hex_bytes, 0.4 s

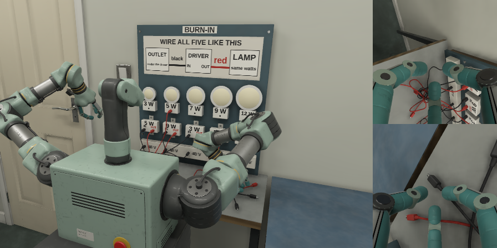R 241 536 961, 69 69 -22, -66 72 22, 22, tips 0 -19 147, 16 10 146, -17 9 146. L -412 308 1183, 19 83 52, -9 -51 86, 24, tips 0 20 146, 17 -10 147, -17 -10 147. Base. Camera 583, 1 28 96, 100 -2 0

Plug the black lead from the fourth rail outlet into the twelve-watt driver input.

7FE80994E806843829D73800800800800800800800800800800800800800800800D52800800800800800800800800800800800800
